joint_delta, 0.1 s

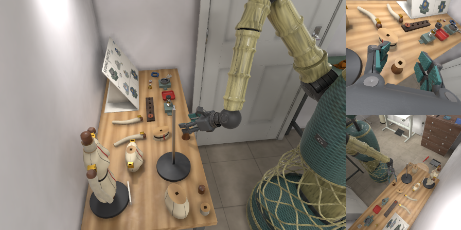R joints 143 15 21 129 -109 -68 -31, 680 -279 882, 51 -63 -58, -78 -63 0, 70. Torso joints 486. Base. Camera 953 426 1614, -20 -71 -67, -96 27 0

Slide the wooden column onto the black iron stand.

R495501498498497501505500 B500500500
